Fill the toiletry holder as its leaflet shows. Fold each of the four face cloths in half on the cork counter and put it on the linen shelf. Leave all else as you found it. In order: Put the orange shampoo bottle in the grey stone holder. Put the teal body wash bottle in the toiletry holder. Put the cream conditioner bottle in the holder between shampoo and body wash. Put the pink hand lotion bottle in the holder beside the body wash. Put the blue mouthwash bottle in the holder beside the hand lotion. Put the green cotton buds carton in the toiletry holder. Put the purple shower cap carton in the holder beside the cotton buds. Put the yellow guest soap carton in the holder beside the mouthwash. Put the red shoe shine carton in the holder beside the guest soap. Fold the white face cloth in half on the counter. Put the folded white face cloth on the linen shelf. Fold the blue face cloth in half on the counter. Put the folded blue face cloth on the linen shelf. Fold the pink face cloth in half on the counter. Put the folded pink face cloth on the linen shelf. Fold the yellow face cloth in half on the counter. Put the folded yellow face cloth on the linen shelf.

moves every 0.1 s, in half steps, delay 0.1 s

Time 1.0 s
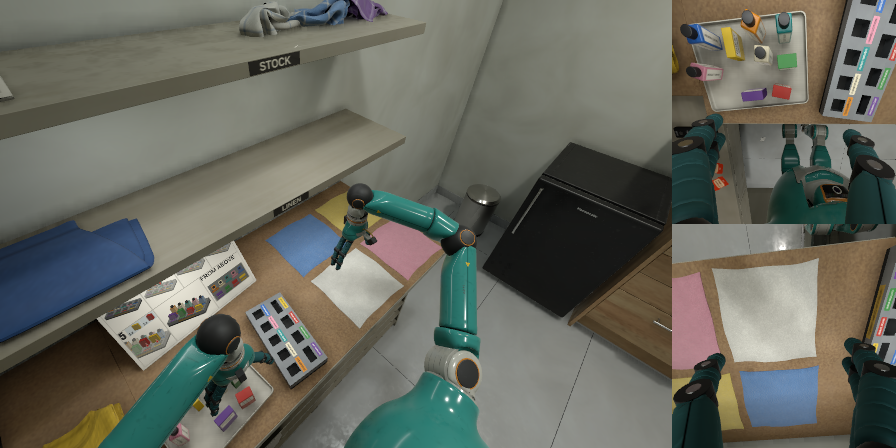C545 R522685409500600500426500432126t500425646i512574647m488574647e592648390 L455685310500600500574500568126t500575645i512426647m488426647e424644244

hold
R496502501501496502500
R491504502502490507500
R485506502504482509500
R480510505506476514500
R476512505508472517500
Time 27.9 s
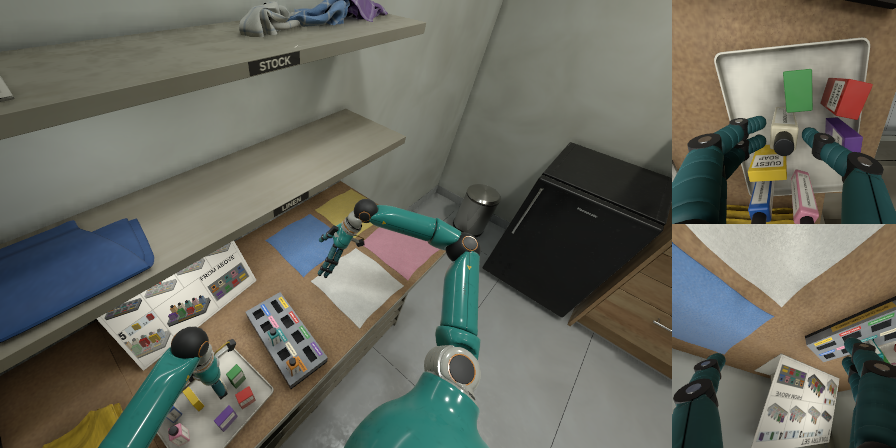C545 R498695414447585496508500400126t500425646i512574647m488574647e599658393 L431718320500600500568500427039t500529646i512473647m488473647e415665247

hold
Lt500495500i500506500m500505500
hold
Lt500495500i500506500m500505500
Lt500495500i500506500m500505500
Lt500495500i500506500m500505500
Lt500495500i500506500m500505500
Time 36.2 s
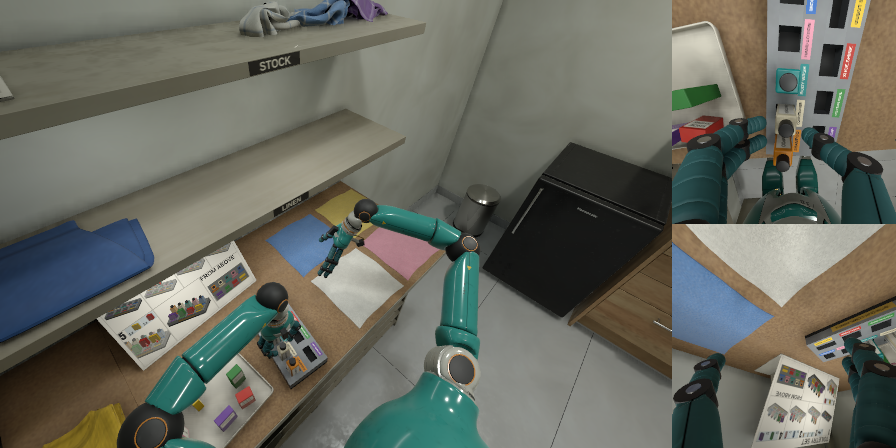C545 R498695414447585496508500400126t500425646i512574647m488574647e599659393 L471705343501600500579500561038t500528646i512473646m488474647e433646277

L452468457499504502500e478488446
L437490444500506500500m500499500
L429500438500506500500
L429500438500506500500
L431500436500506500500
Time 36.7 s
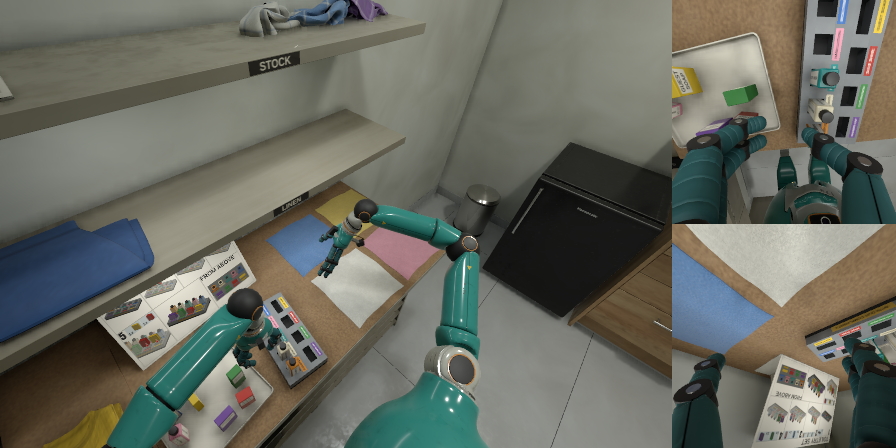C545 R498695414447585496508500400126t500425646i512574647m488574647e599658393 L456699329500600500581500558038t500528646i512473646m488473647e424647259

L430500438500508500500
L430500438498508501500e484512425
L430500438498506501500
L430500438500506500500
L429500438500506500500
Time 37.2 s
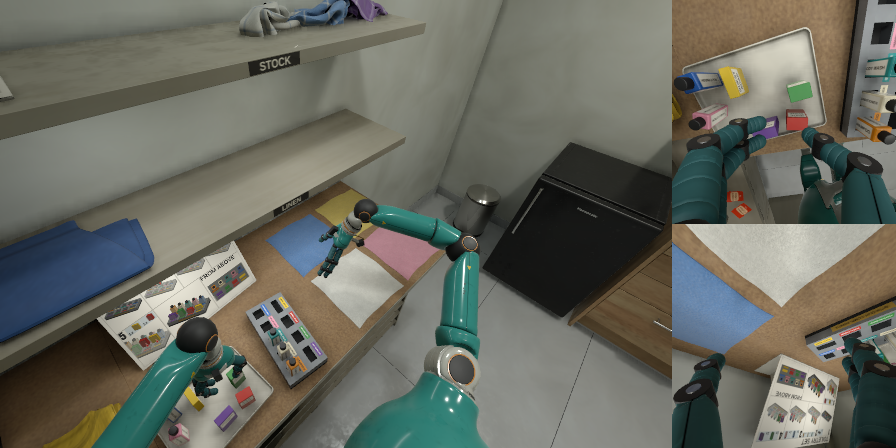C545 R498695414447585496508500400126t500425646i512574647m488574647e599659393 L437699312500600500585500553038t500528646i512473646m488473647e420652238

L430500438500506500500
L430500438498506501500
L499500498500500500500
hold
hold
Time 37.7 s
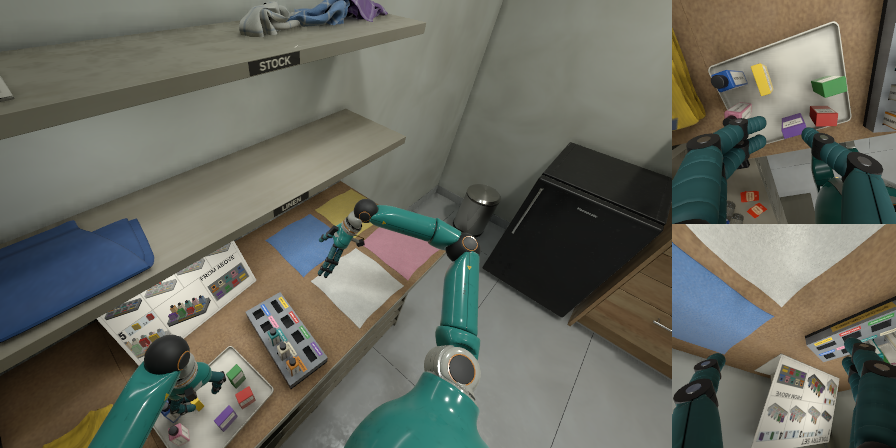C545 R498695414447585496508500400126t500425646i512574647m488574647e599658393 L431699307500600500586500551038t500528646i512473646m488473647e419654233

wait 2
Lt500495500i500504500m500505500
hold
Lt500495500i500504500m500505500
Lt500495500i500504500m500505500
Lt500495500i500504500m500505500
